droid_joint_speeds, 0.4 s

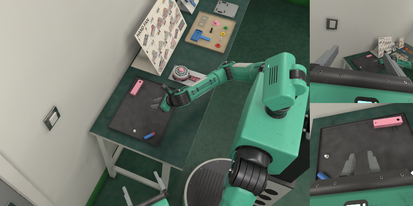R joints 32 32 -58 116 3 -81 -118, 586 -126 108, 73 0 -69, 0 -100 1, 31. L joints 3 37 52 130 -74 80 -15, 417 418 475, 73 -68 -7, -67 -73 13, 110. Torso joints 716. Base. Camera 252 718 1526, 20 -50 -84, -92 -38 1

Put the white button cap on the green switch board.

[0.20, -0.56, -0.11, -0.45, -0.10, -0.13, -0.04, 0.72, 0.00, 0.00, 0.00, 0.00, 0.00, 0.00, 0.00, 0.00, -0.001, 0.000, 0.000, 0.000]
